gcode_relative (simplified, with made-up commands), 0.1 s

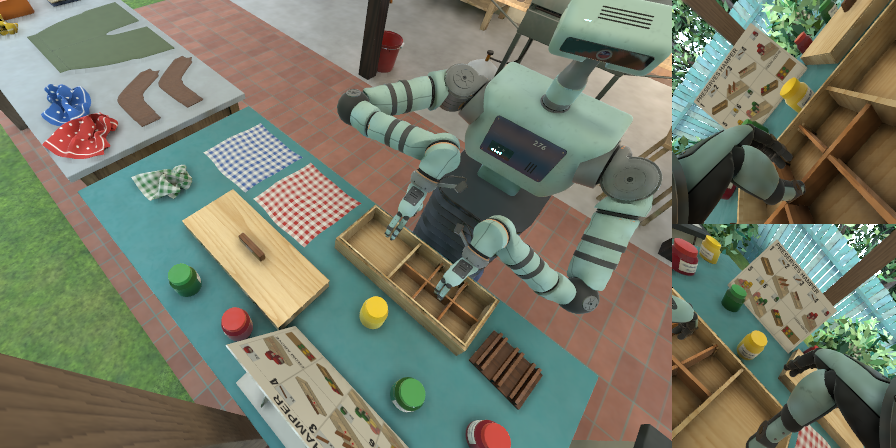R 455 -105 980, 0 0 -100, 100 0 0, 81, tips 13 -10 103, 18 89 104, 3 90 105. L 461 71 860, 7 5 -100, -100 4 -7, 27, tips 13 -20 105, 18 -59 105, 3 -59 105. Base. Camera 934 40 1646, -44 -33 -83, -68 73 7

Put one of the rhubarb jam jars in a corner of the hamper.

T2 G91 G1 X5.1 Y5.1 Z10.9 A0.0 B0.0 C0.0 S50.2
T2 M100 (thumb) 0.0 5.4 0.0
T2 M100 (index) 0.0 -5.6 0.0
T2 M100 (middle) 0.0 -5.6 0.0
